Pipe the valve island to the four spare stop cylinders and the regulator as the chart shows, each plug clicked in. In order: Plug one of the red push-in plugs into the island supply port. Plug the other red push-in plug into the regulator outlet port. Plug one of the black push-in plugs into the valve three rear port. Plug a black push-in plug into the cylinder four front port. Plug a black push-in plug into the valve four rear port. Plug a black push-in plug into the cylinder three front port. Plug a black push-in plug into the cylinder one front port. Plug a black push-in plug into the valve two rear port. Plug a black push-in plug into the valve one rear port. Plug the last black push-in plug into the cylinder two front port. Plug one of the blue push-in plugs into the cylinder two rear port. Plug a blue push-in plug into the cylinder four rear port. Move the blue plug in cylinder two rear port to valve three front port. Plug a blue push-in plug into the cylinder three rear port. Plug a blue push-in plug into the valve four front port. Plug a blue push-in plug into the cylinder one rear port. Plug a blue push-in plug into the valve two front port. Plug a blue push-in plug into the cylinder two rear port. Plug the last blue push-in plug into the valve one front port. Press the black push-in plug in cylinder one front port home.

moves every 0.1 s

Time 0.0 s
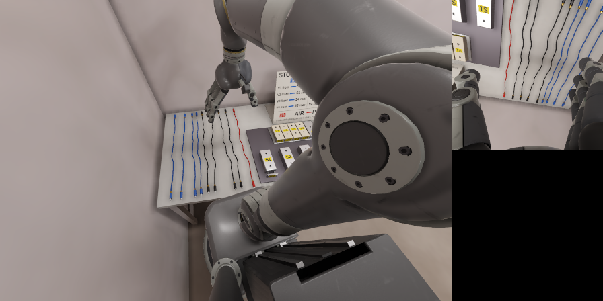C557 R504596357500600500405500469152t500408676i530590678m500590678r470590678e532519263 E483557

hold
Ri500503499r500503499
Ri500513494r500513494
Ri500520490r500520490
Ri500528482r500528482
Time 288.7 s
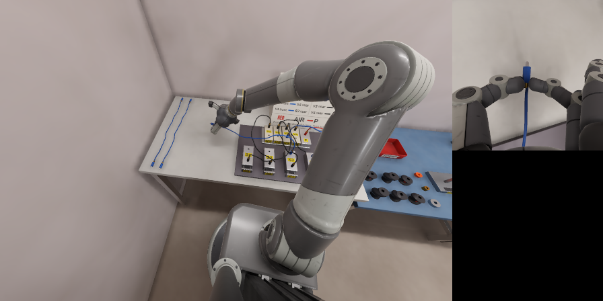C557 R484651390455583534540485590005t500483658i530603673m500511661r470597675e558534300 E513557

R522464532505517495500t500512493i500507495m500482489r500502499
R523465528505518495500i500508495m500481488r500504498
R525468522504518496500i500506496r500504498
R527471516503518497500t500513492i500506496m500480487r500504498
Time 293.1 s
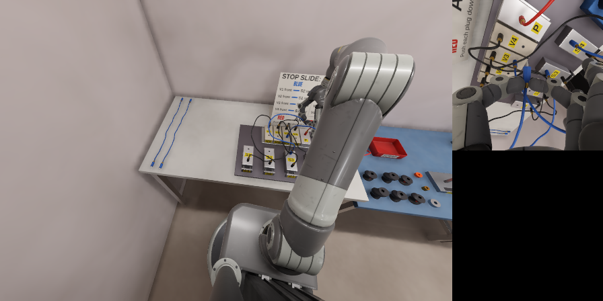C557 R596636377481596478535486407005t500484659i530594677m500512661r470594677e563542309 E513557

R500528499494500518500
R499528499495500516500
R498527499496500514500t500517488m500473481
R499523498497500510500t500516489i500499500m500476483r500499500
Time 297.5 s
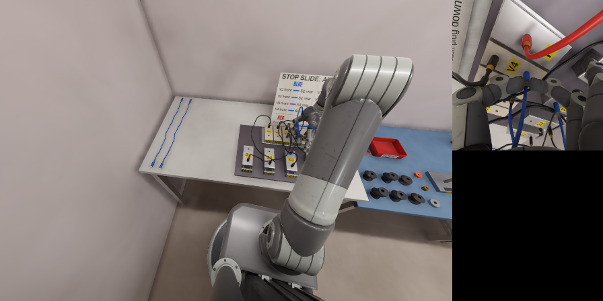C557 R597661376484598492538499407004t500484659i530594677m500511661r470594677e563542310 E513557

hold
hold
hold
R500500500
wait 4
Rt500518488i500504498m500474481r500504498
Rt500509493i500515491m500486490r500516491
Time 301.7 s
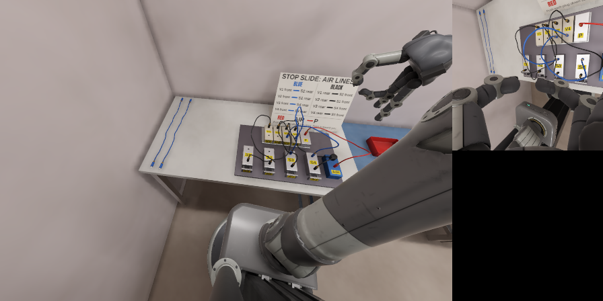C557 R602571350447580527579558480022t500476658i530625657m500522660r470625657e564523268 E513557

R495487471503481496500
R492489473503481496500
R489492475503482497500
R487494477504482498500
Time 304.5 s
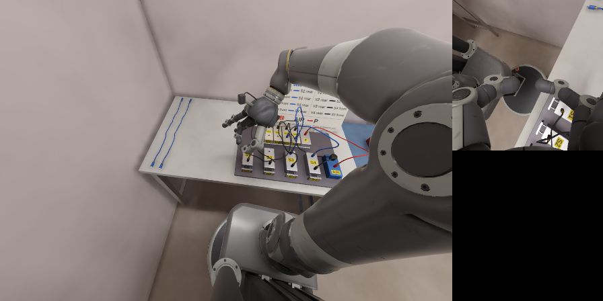C557 R508607319452574453468535588022t500476658i530625657m500522660r470625657e544519259 E513557

R459526503504483503500
R458526504504483503500
R458527504505484504500e508508535
R459528504505484505500e506511538
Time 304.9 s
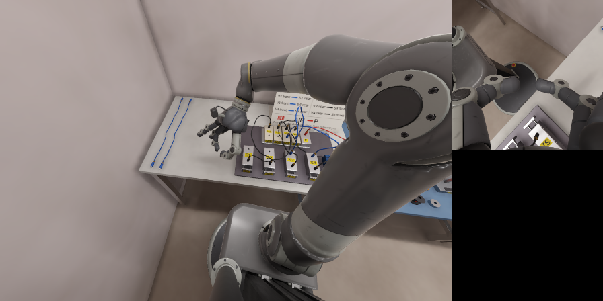C557 R490619320462574445444529578022t500476658i530625657m500522660r470625657e547522274 E513557

R459527505505484505500
R458528506505484504500
R458530506505484504500
R459530507505484505500
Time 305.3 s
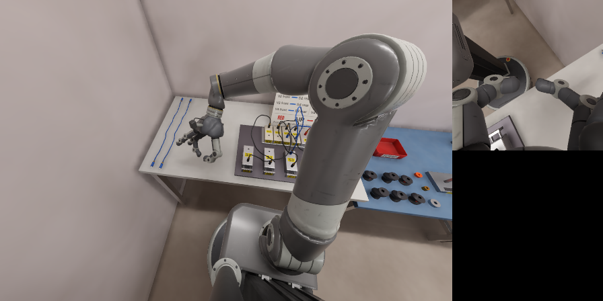C557 R472632322472575440424521561022t500476658i530625657m500522660r470625657e545530294 E513557

R459531507505484506500
R459532507505484506500
R460533507505484506500
R460534508504484507500
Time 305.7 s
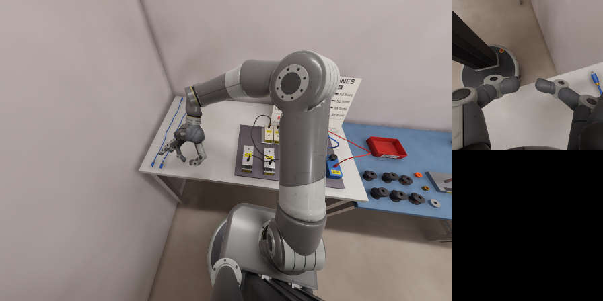C557 R454646324482576438409511540022t500476658i530625657m500522660r470625657e536543313 E513557

R461536508504484507500
R463538507503485506500
R468537506502488505500
R475534506502491504500
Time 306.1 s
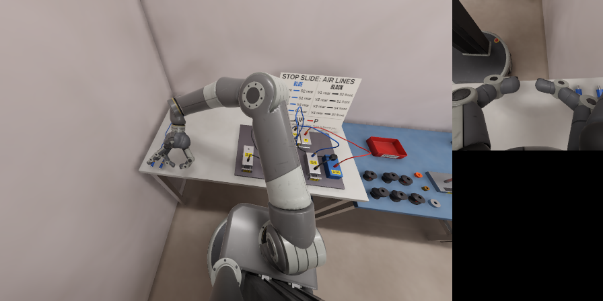C557 R439662326489576436402502520022t500476658i530625657m500522660r470625657e522560325 E513557

R485523504502494503500
R495510503
hold
hold
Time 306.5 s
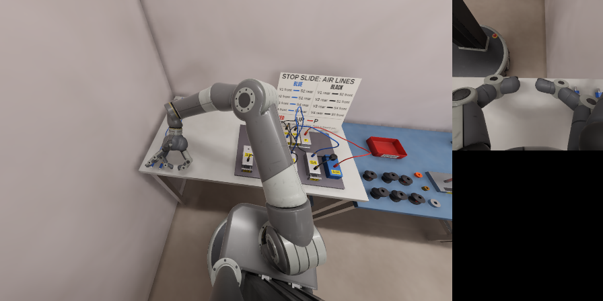C557 R436667327490577436401500516022t500476658i530625657m500522660r470625657e518566328 E513557

hold
R500500500
R500501500
R498508501500499501500
R497514501
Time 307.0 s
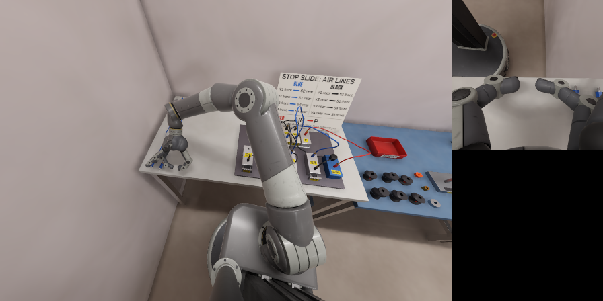C557 R436668327490577437401500515022t500476658i530625657m500522660r470625657e517566329 E513557

R498511500
R499505500
R500503500
R500504500
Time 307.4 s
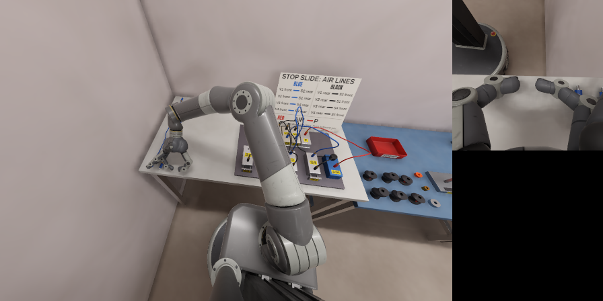C557 R435671327490577436401500515022t500476658i530625657m500522660r470625657e517569330 E513557

R500503499
R500502499
hold
R501500500
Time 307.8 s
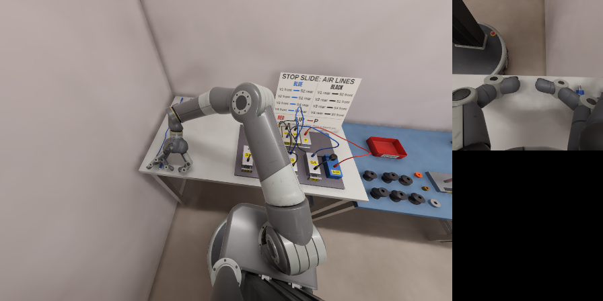C557 R435673327490577436401500515022t500476658i530625657m500522660r470625657e516569330 E513557

R503500500
R504500499
R505500499
R505499499
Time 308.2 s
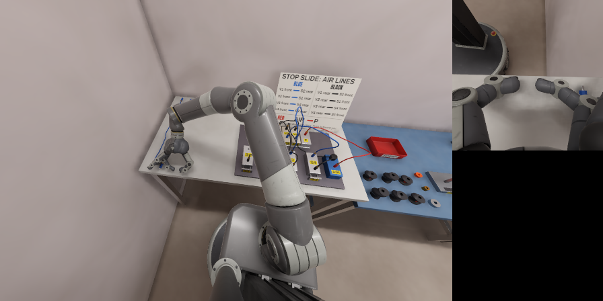C557 R437673327490577436401500515022t500476658i530625657m500522660r470625657e518568330 E513557

R505499500
R505500500
R505500499
R506500498
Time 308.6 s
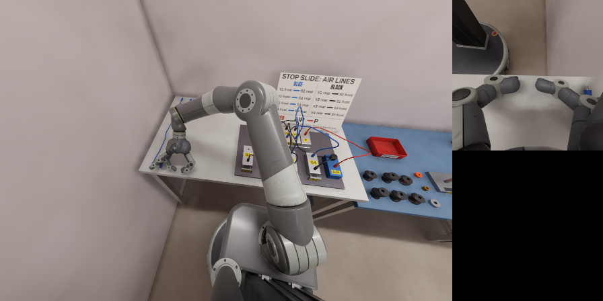C557 R439673327490577436401500515022t500476658i530625657m500522660r470625657e519567330 E513557

R510499498
R512500498
R512500499
R510500499
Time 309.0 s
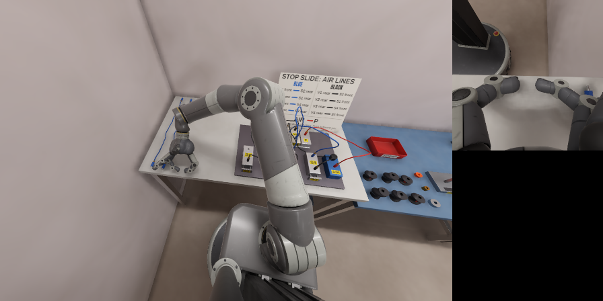C557 R443673326490577437401499515022t500476658i530625657m500522660r470625656e522565329 E513557

R507500499r500499501
R505500499
hold
R500498500
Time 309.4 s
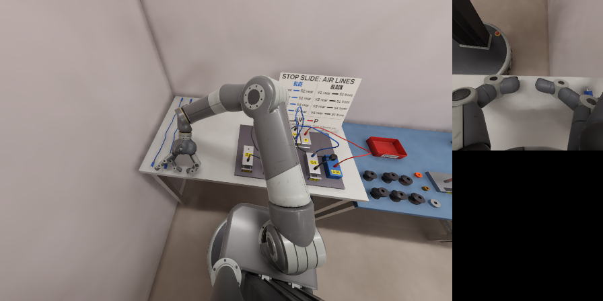C557 R446673326489577437401499515023t500476658i530625657m500522660r470625656e524564329 E513557

R497488502r500498501
R492480506501499500500r500499501
R480477516502498501500
R468480526503498502500r500501499
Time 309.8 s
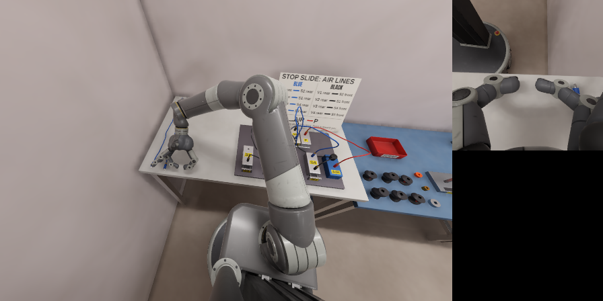C557 R441665329490578438401498514023t500476658i530625657m500522660r470625657e521563328 E513557

R462489531504498502500
R462496530504498503500
R465500527503498503500
R471503523503498502500
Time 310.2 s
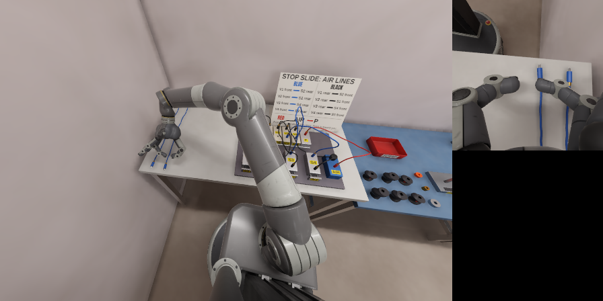C557 R425662342489580441401494510023t500476658i530625657m500522660r470624657e509574329 E513557

R479506516503499502500
R487507510
R494505505501500501500
hold
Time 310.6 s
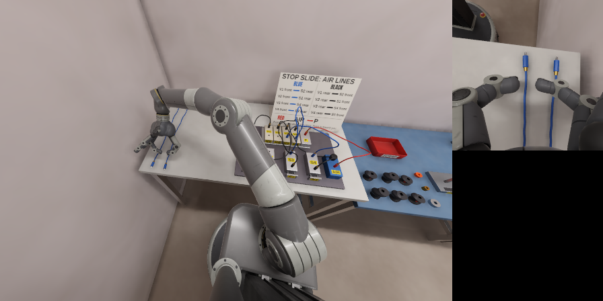C557 R418664347488581443401492509023t500476658i530625657m500522660r470624657e502581329 E513557

R500500500
hold
R500501499
R499505494500499500500
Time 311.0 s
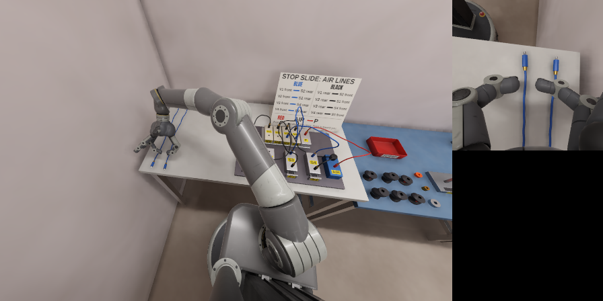C557 R418665347488582443401492509023t500476658i530625657m500522660r470624657e502581329 E513557

R499510488500498500500
R498517483500497500500
R498521481500497499500
R498521486500498500500
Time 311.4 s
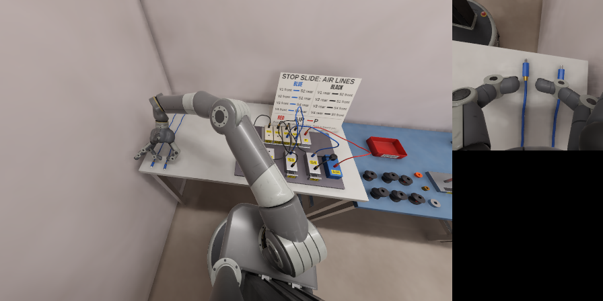C557 R418672340491582443400493505023t500476658i530625657m500522660r470624657e501581329 E513557

R499517492501499500500
R500512497
R500508499
hold
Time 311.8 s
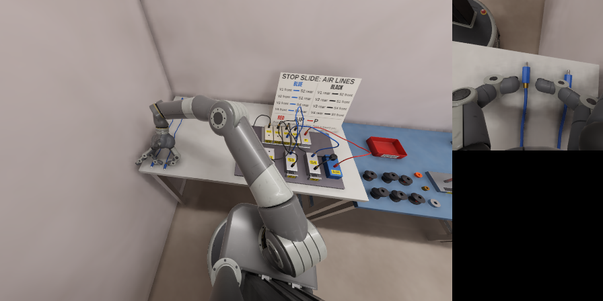C557 R417677338492582443400493504023t500476658i530625657m500522660r470625657e501583330 E513557

R501501500r500499501
hold
Rt500505500m500495500r500500501
hold
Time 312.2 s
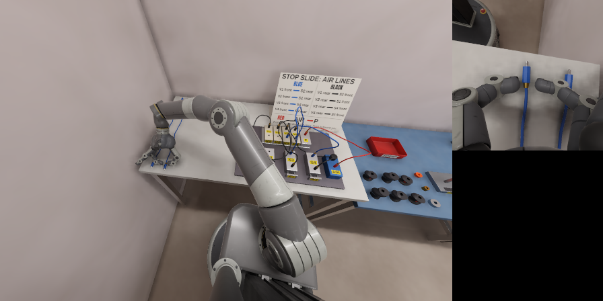C557 R417678338491582444400492504019t500478658i530625657m500520660r470626656e501583330 E513557

hold
Rt500503500m500495500
Rt500503500m500495500
Rt500503500
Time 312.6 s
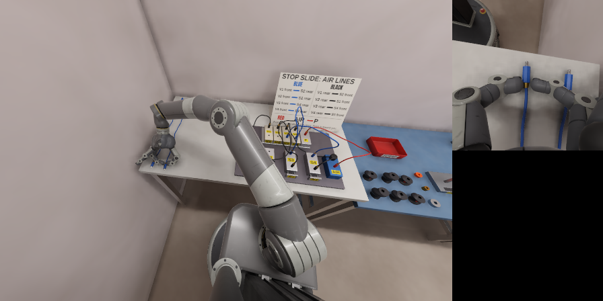C557 R417678338491582444400492504009t500482658i530625657m500514660r470625657e501583330 E513557

Rt500504500m500495500
Rt500504500m500495500
Rt500499500m500499500
Rt500502498i500497502m500495497r500499501
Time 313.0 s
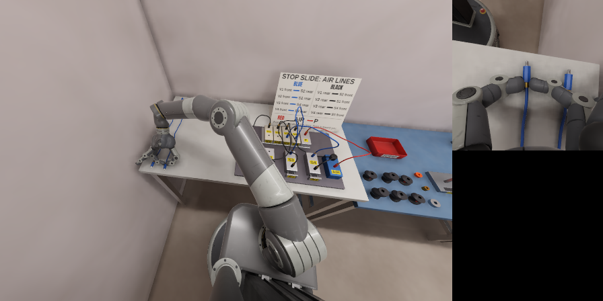C557 R417677339491582444400492504006t500483658i530625657m500512660r470624657e501583330 E513557

R500500499t500503498i500495504m500494497r500498502
R500497499t500504498i500495505r500497503
R500492500i500497503r500496503
R500486500t500505498i500495504m500494497r500496503
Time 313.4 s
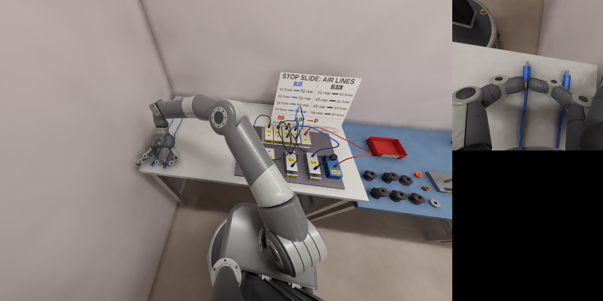C557 R417675338491582443400492504005t500483658i530620661m500512660r470621660e501582329 E513557

R500483500i500498502m500493496r500497503
R500484500t500506497i500499500m500492496r500492506
R501487500i500501499m500491495
Rt500507496i500499500m500490494r500493505
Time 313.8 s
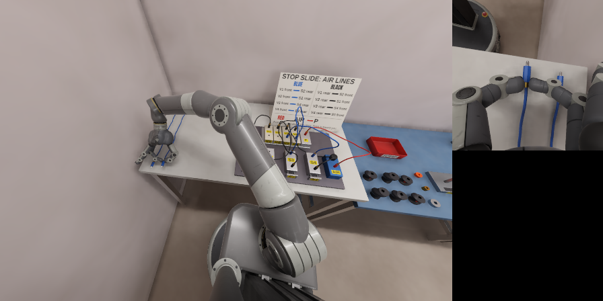C557 R417669339491582444400493504005t500483658i530612667m500512660r470614666e502579328 E513557

R500498499m500489494r500493505
Rt500508496i500501499r500492505
Ri500502499m500488493
Rt500509495i500502498m500487493r500494503
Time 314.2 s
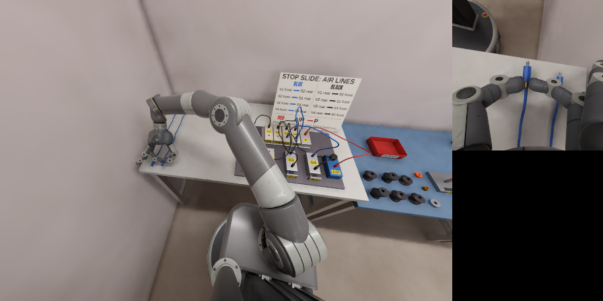C557 R417669338492582443400493504005t500483659i530609670m500512660r470606671e502578328 E513557

R501498500i500502499m500486492r500494503
R503492501i500499500r500493504
R508483501500500499500i500495503r500493504
R518474501501500497500
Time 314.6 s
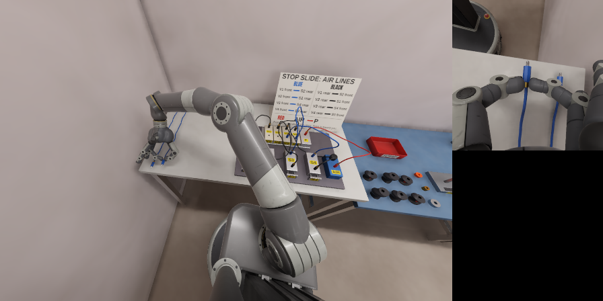C557 R420664338493582444400494504005t500483659i530607670m500512660r470598675e503576327 E513557

R526467502502501495500i500494504r500496502
R533463503502501494500t500510494i500495503m500485491
R537463503502501493500t500512493m500482489
R539464503502502492500i500499500
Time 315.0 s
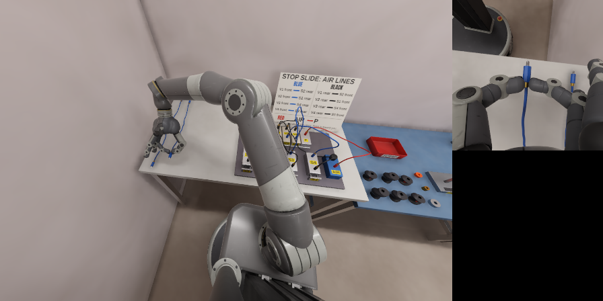C557 R435648340498585447400502506005t500484659i530601674m500512660r470596676e511562323 E513557

R540464504501503493500t500513492m500480488r500502499
R542466505501504494500r500503498
R544469506501506494500m500479487r500504497
R546472506500508495500t500514491i500499500m500478486r500504498
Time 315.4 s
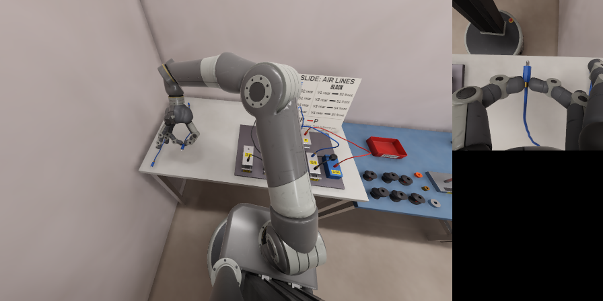C557 R453634342501586449402510515005t500484659i530602673m500512661r470598674e522548316 E513557

R547474507500510497500m500478485
R548476508500512498500t500515490m500477485
R550478508500513499500
R551480509500514500500t500516490i500499500m500476484r500499500
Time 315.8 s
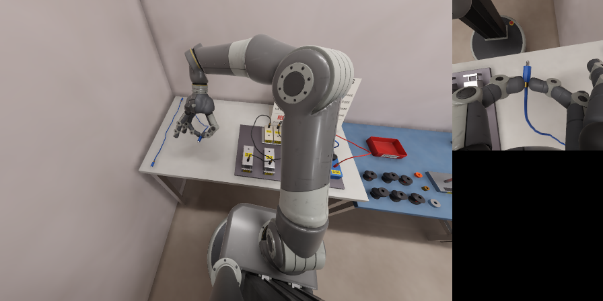C557 R474624346493587451406511533005t500484659i530601673m500512661r470601673e535538306 E513557

R551481510500515501500
R551483510500517502500t500517489i500498501m500475483r500498501
R552485510501518502500t500517488m500474482
R552486509502518502500
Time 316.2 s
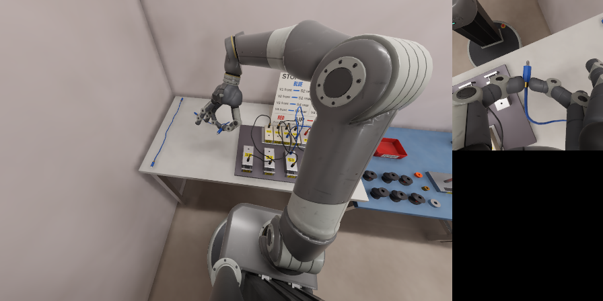C557 R496617351477587456418507557005t500484659i530599674m500512661r470599674e546530294 E513557

R552487509502517502500t500515490i500496502m500478485r500496502
R551489509503517502500t500511492i500493503m500483489r500493503
R551492509505517501500t500509494i500494503m500486492
R550498507508516499500i500497501r500497501
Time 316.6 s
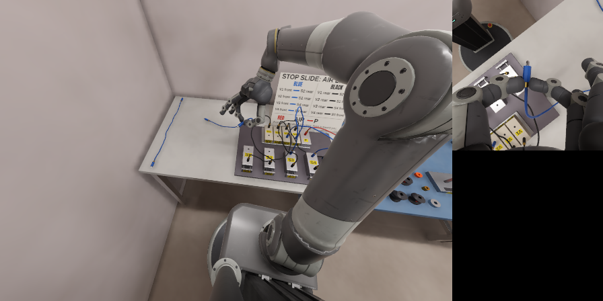C557 R518613355465589470435500576005t500484659i530593677m500512661r470593677e551525282 E513557

R544506506510513497500t500510493m500484490
R528517503513506494500t500512492i500501499m500482488r500501499
R512524500514500491500t500514491m500479486
R503524498514499488500t500516490m500476484
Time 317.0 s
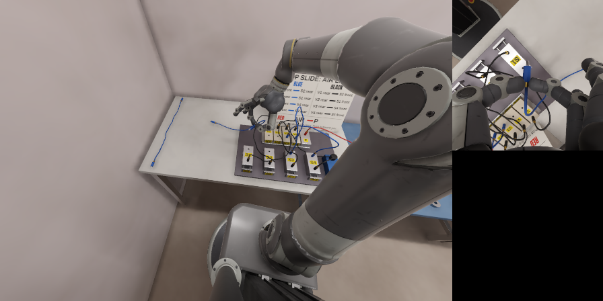C557 R529621357471595490441491580005t500484659i530594676m500512661r470593676e550521272 E513557

R500521498514499486500t500517488i500501500m500474481r500501500
R499518498514499485500t500519487m500472479
R498517499513499485500
R498517499513499485500
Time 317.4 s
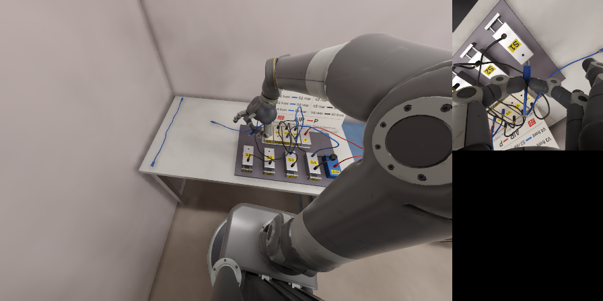C557 R530630357492599509438488578005t500484659i530595676m500512661r470594676e544519262 E513557

R498517499512499485500
R498518498512499485500
R498520499512499485500
R498523500512500485500
